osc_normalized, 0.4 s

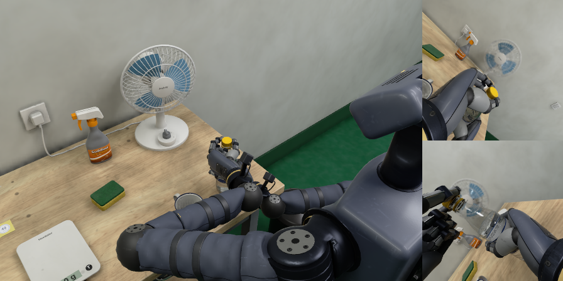R 562 12 971, 75 66 4, 66 -75 4, 17, tips 13 25 123, 22 63 124, 4 51 124, -12 56 120, -27 89 108. L 529 -13 1086, 57 -82 -9, -82 -57 0, 10, tips 16 -31 124, 16 -67 125, 6 -45 63, -10 -42 56, -22 -42 51. Camera -119 570 1849, 59 -47 -66, -62 -78 0

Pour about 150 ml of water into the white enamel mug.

[0.000, -0.004, 0.000, 0.001, -0.001, -0.020, 0.97, 0.001, 0.031, -0.012, -0.004, -0.023, -0.004, 0.004, -0.025, 0.000, -0.001, 0.016, 0.012, -0.002, -0.018, 0.000, 0.000, 0.001, 0.092, 0.000, 0.001, 0.019, 1.00, 0.000, 0.000, 0.000, 0.003, 0.008, -0.001, 0.000, 0.000, 0.000, 0.000, 0.000, 0.000, 0.000, 0.000, 0.000]
